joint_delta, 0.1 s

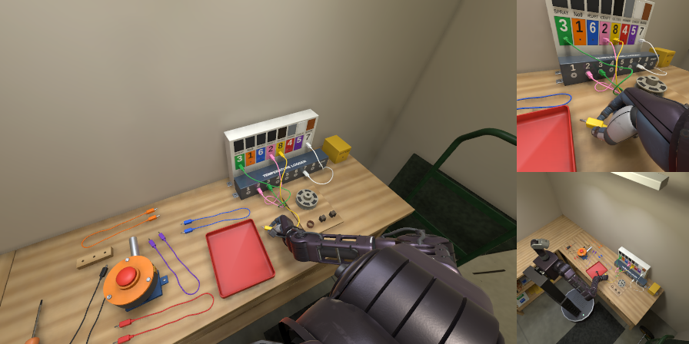R joints -11 54 -34 100 -23 -42 143, 405 -311 35, 49 33 -81, 56 -83 0, 3, tips 13 28 104, 14 49 105, 6 37 56, -9 35 49, -18 34 45. Torso joints 855. Base. Head -37 46. Camera 129 -36 728, 55 -42 -72, -60 -80 1

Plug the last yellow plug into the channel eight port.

R491573515581567448502497t501510497i501491497m500500498r500501499l500501498 T499 B500500500
